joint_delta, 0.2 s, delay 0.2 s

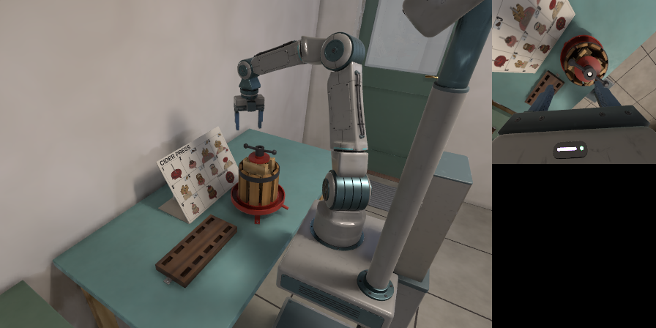R joints 62 23 47 97 -18 68 37, 493 -217 404, 0 0 -100, -75 -66 0, 80. Torso joints 597. Base. Camera -6 741 894, 40 -75 -53, -88 -48 1

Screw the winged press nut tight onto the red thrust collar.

done
